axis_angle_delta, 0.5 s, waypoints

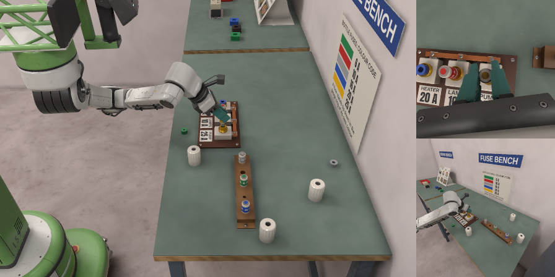R 766 190 96, 59 13 -79, 22 -98 0, 21. Base. Camera 722 -827 871, -1 76 -65, 100 -2 -4

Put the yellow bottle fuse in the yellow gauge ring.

position: 0.0 0.0 -1.2; gripper: 1.3
base: 0.0 0.0 0.0
